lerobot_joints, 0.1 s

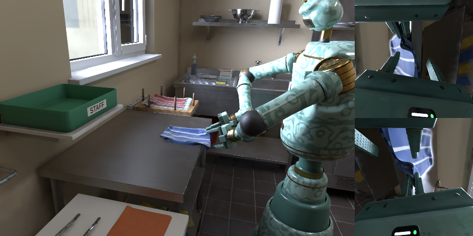R joints 76 21 -124 106 16 -90 55, 497 -59 900, 88 17 -44, 44 7 90, 7. L joints 65 24 -114 103 -1 -73 36, 473 8 880, 81 -38 -44, -40 19 -90, 70. Torso joints 387. Base. Camera 357 1194 1413, 23 -91 -34, -97 -25 3
{"right_j1.pos": 75.6, "right_j2.pos": 21.5, "right_j3.pos": -123.5, "right_j4.pos": 105.9, "right_j5.pos": 16.3, "right_j6.pos": -90.5, "right_j7.pos": 55.0, "right_grip.pos": 6, "left_j1.pos": 65.0, "left_j2.pos": 23.6, "left_j3.pos": -114.5, "left_j4.pos": 103.2, "left_j5.pos": -1.1, "left_j6.pos": -72.8, "left_j7.pos": 36.1, "left_grip.pos": 64, "t1.pos": 387.2, "forward.pos": 0.0, "left.pos": 0.0, "turn_left.pos": 0.0}

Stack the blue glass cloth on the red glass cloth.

{"right_j1.pos": 75.6, "right_j2.pos": 21.5, "right_j3.pos": -123.5, "right_j4.pos": 105.9, "right_j5.pos": 16.2, "right_j6.pos": -90.4, "right_j7.pos": 55.0, "right_grip.pos": 4, "left_j1.pos": 65.8, "left_j2.pos": 21.6, "left_j3.pos": -113.8, "left_j4.pos": 99.9, "left_j5.pos": -0.2, "left_j6.pos": -70.5, "left_j7.pos": 35.3, "left_grip.pos": 64, "t1.pos": 387.2, "forward.pos": -0.1, "left.pos": 0.0, "turn_left.pos": 0.0}
